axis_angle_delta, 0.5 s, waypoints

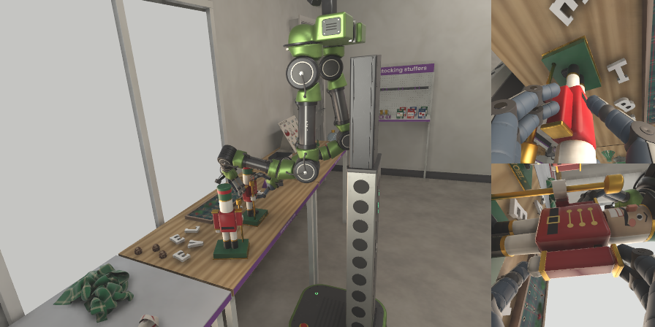R 411 51 1000, 49 87 1, 0 -1 100, 95, tips 0 -56 145, 12 55 147, -12 55 146. L 440 180 1032, -17 -30 -94, 87 -48 0, 30, tips 0 24 146, 12 -23 147, -12 -23 147. Base. Camera -261 1380 1597, 45 -84 -30, -89 -45 -9

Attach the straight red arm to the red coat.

right position: 0.0 0.8 -0.1; rotation: -0.04 0.14 -0.99 0.4; gripper: 8.0; thumb: 0.0 1.5 0.1; index: 0.0 -1.2 0.1; middle: 0.0 -1.3 0.0
left gripper: 3.0; thumb: 0.0 0.0 0.0; index: 0.0 0.0 0.0; middle: 0.0 0.0 0.0
base: 0.0 0.0 0.0
